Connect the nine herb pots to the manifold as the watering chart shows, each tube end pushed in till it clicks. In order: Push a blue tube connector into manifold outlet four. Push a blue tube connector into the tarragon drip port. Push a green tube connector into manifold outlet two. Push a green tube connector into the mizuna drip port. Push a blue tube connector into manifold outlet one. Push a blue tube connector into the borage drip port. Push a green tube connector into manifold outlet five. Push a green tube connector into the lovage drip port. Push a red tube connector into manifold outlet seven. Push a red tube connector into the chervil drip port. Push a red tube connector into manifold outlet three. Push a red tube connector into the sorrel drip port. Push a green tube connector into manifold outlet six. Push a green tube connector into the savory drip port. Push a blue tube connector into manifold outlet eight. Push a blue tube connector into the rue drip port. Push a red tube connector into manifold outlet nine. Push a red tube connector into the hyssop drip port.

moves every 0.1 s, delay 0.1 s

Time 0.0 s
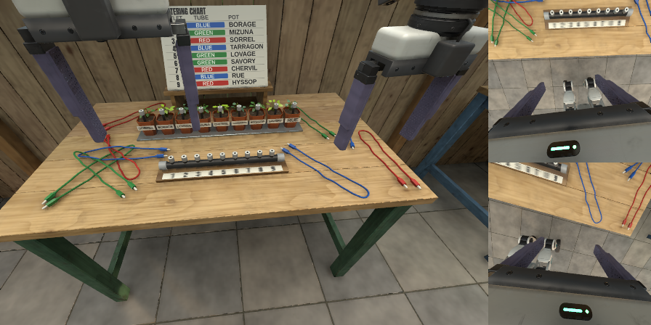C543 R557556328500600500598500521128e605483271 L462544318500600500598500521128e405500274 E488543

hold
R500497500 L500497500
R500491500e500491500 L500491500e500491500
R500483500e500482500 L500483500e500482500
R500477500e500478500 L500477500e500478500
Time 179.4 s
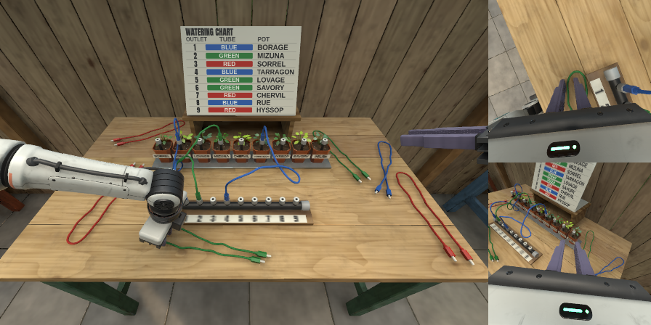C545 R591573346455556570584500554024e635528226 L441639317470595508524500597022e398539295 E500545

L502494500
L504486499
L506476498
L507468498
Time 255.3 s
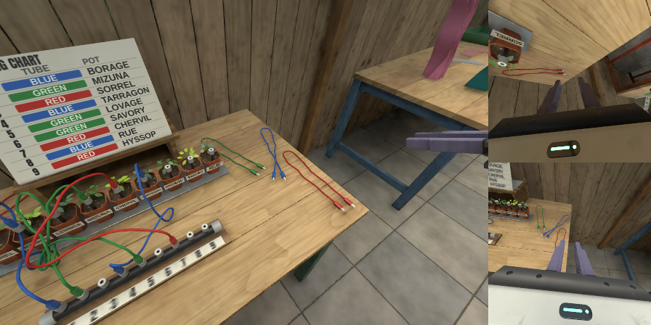C545 R593573345456555571585500553024e635526223 L323601268431570517476501403044e372516191 E500545

R497500503 L498500490499499500500 B501500496
R497500503 L498500492499498500500 B501500498
R497500502500499500500 L498500494
R497500502 L498500496
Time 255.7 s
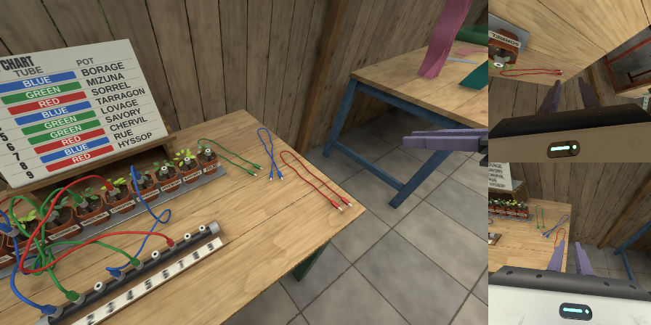C545 R592573346456556570585500553024e635527225 L322601264431571515478500402044e374515189 E500545

L499500497
R498500501 L499500497
L500500499
hold
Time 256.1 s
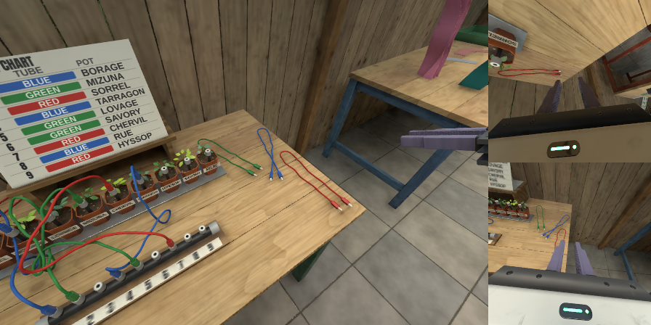C545 R591573346455556570584500554024e635528226 L321601262431571515478500402044e374515188 E500545

hold
L500500500 E509501
E533505
E564511
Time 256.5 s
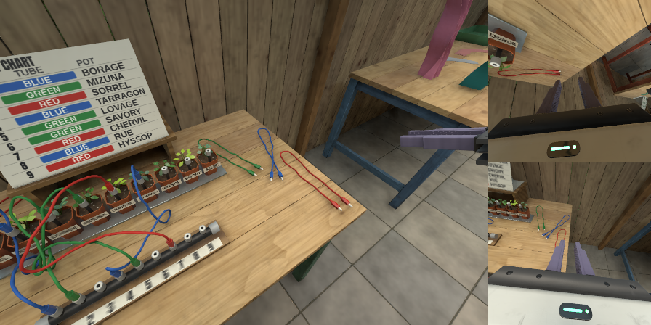C546 R596573342458556572586500550024e635528220 L323601270432571518474500403044e373514194 E503546

E588515
E594516
E577513
hold
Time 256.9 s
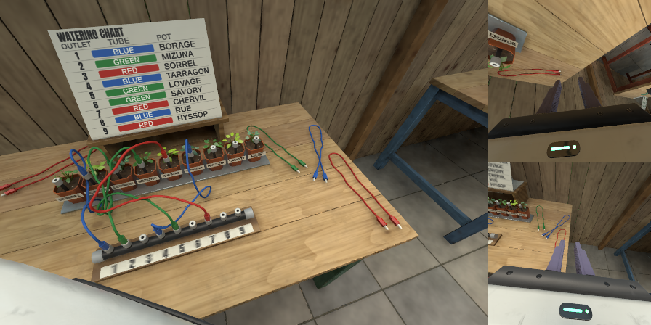C549 R626572305484556582598500519024e623527177 L344600326441571540444500417044e366514238 E522549

hold
hold
hold
hold
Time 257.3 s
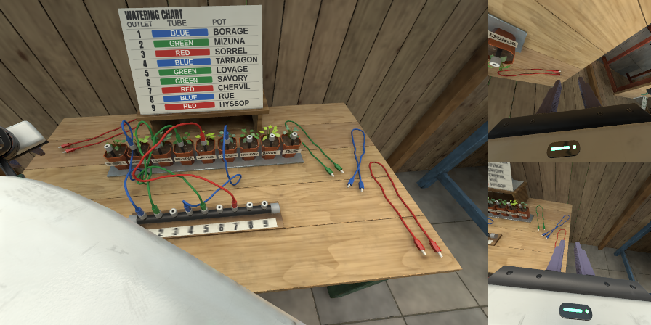C550 R633572290493556583600500508024e616526163 L355600343446571546435500424044e368513253 E528550

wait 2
L500492500
L499483503500499500500
L495473511500496500500
L491467522499492499500
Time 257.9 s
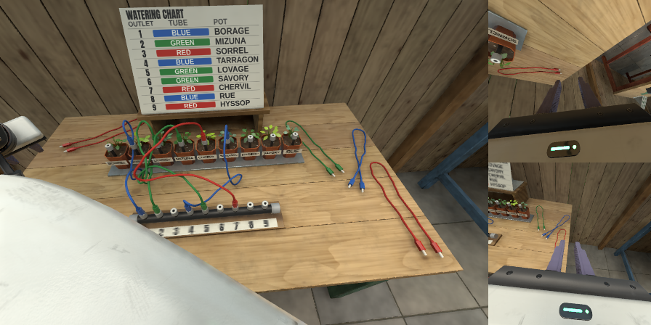C550 R633572290493556583600500508024e616526163 L355595344445571545436500423044e368512252 E528550

L487476535499488498500
L485490545499486499500
L484506549500485500500
L484518547500486500500
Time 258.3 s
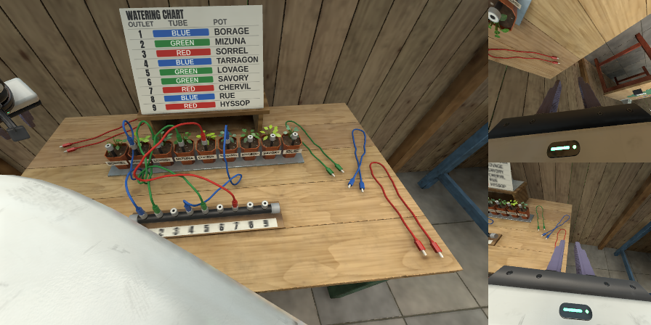C550 R633572290493556583600500508024e616526163 L349587360440573533451500413044e368519273 E528550

L484529542501488501500
L486537538501489502518
L488543532501490502500
L491547526501492502500
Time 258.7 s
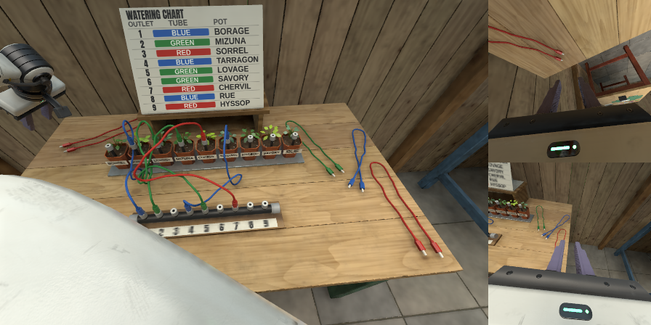C550 R633572290493556583600500508024e616526163 L342603380434573520471500404044e374533295 E528550

L493549518501494503500
L495548511501496503500
L497539506
L498527503501500501500
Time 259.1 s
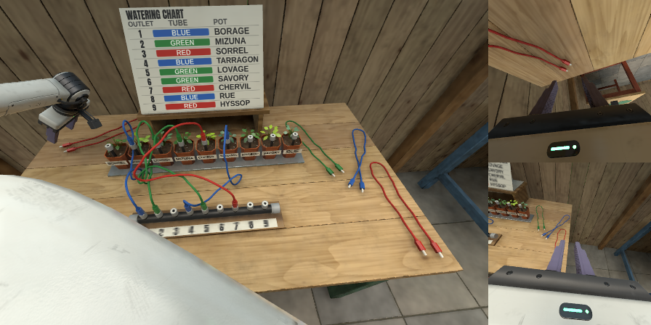C550 R633572290493556583600500508024e616526163 L341622385431571515478499402062e382545306 E528550

L499515501
L500508501501501500500
hold
hold
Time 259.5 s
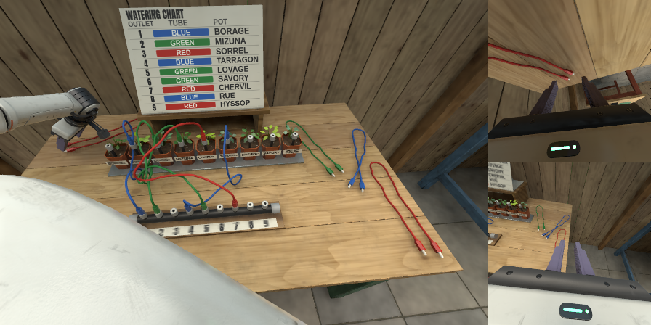C550 R633572290493556583600500508024e616526163 L340628386431571516478500403062e383547307 E528550

hold
L493504502500498500478
L486510504500497500500
L485514505500497500500
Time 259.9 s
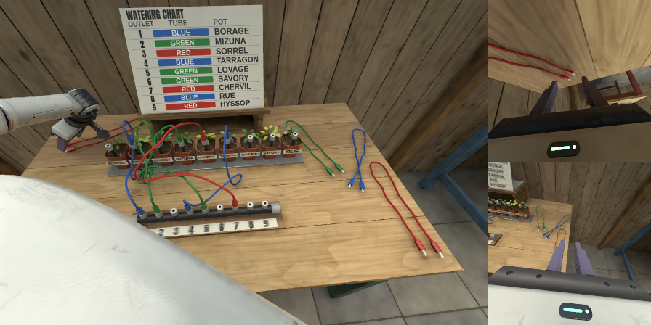C550 R633572290493556583600500508024e616526163 L338629386431571515479500402062e385549309 E528550

L486515505500497500500
L490516504
L494515502
L497513501
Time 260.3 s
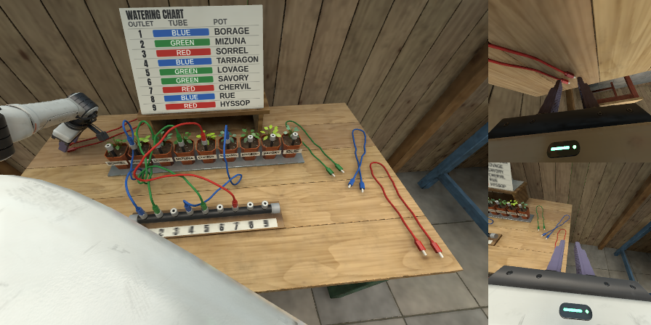C550 R633572290493556583600500508024e616526163 L333636388431571512483500402040e392556313 E528550

L499510500
L500505500
L500501500500500500460
L500500499
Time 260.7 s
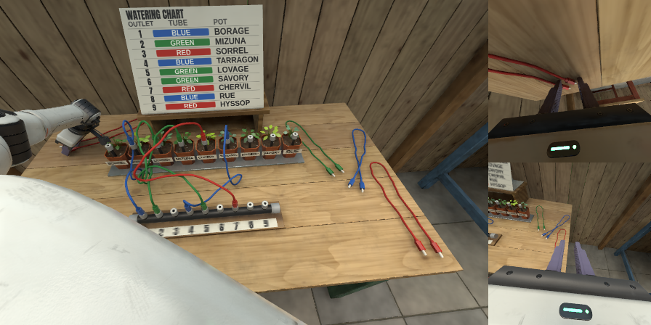C550 R633572290493556583600500508024e616526163 L332639388430571512483500402040e393558314 E528550

L500500498
hold
hold
hold
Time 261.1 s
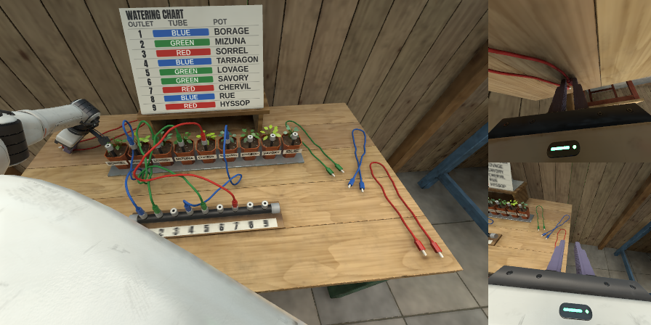C550 R633572290493555583600500508024e615526163 L332639388431571512483500402013e392557314 E528550

hold
L499502500
hold
hold
L500501500
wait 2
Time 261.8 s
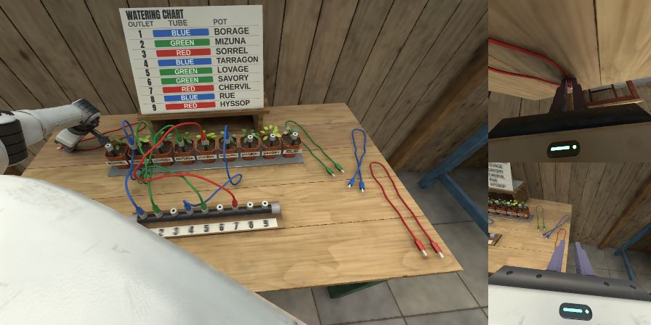C550 R633572290493556583600500508024e615526163 L332639388430571512483500402013e392557314 E528550

hold
L500500500
hold
hold
hold
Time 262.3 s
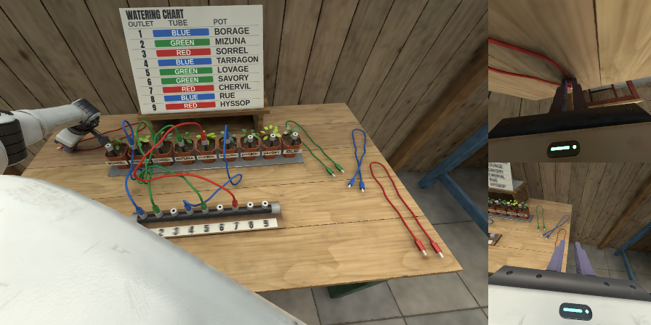C550 R633572290493556583600500508024e616526163 L332639387431571512483500402013e392557313 E528550

L500500500500500500514
L500500500500500500510
hold
hold
hold
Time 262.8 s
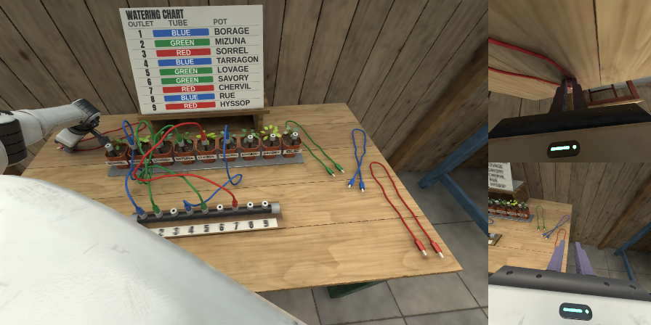C550 R633572290493556583600500508024e616526163 L332639387431571512483500402023e392557313 E528550

hold
L499500500500499500500
L495500501500496500500
L494500500500493500500
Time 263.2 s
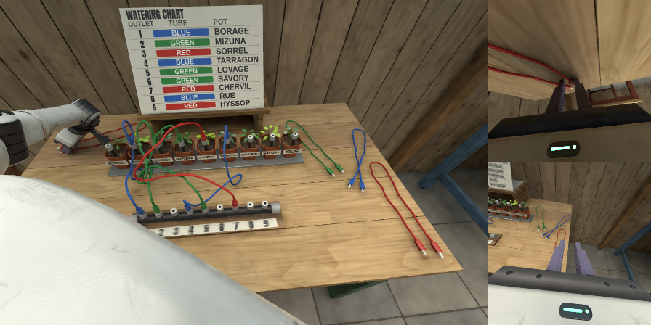C550 R633572290493556583600500508024e616526163 L331639388430571510485500401023e395558315 E528550

L497502499
hold
hold
L500501500
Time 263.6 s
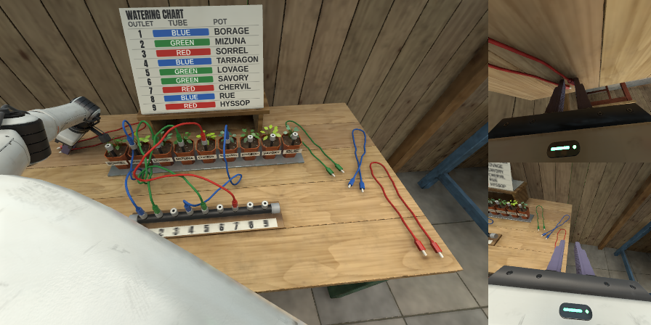C550 R633572290493556583600500508024e616526163 L331639387430571507489500401023e398560317 E528550

hold
L500501500500500500477
hold
hold
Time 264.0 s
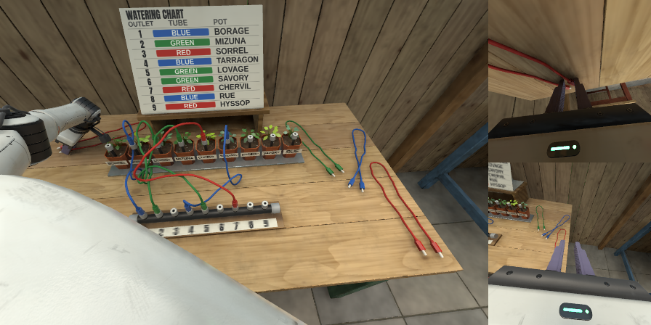C550 R633572290493556583600500508024e616526163 L331639387430571507489500401023e398560317 E528550

hold
hold
hold
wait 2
L498504500500500500500
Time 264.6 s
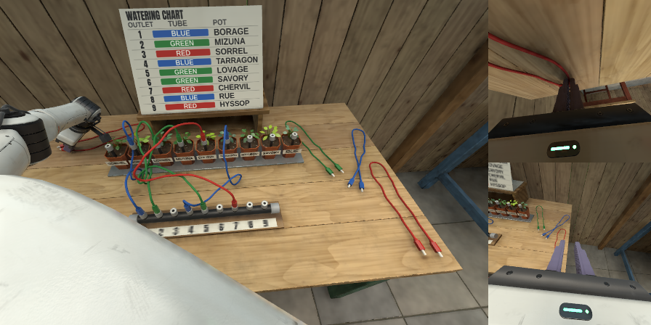C550 R633572290493555583600500508024e615526163 L331638388430571507489500401004e398560317 E528550

hold
hold
hold
L498500498
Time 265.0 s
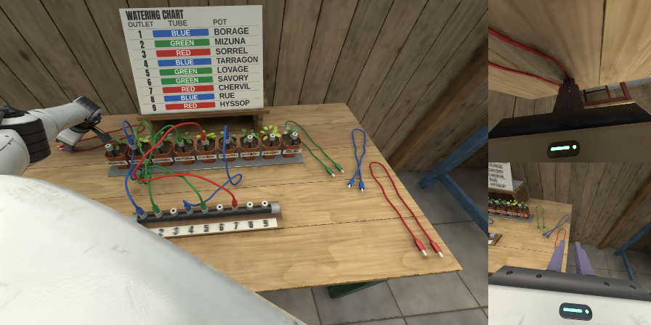C550 R633572290493555583600500508024e615526163 L331638388430571508489500401003e398560317 E528550

L499495496500501500500
L502487490500503499500
L506479483500505498500
L508481474499507496500
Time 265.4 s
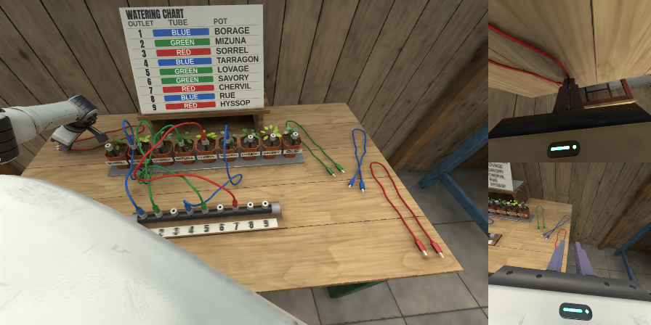C550 R633572290493556583600500508024e616526163 L333632382431572512483501401003e386551309 E528550

L510486466498509494500
L513490461498510493500
L515493457498510493500
L517496455497510493500
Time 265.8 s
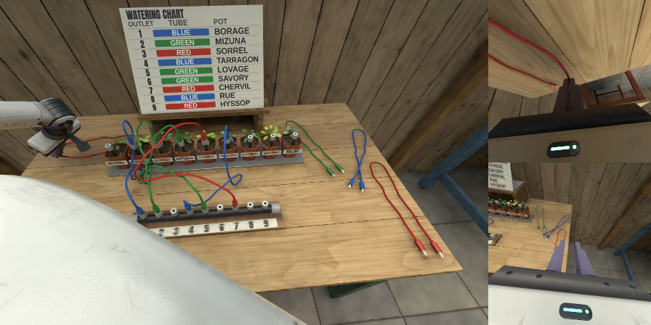C550 R633572290493555583600500508024e616526163 L337628367439577520470501405003e373532294 E528550

L519498456497509493500
L521499457497508494500
L522500457497508494500
L522500458497508494500e498475475
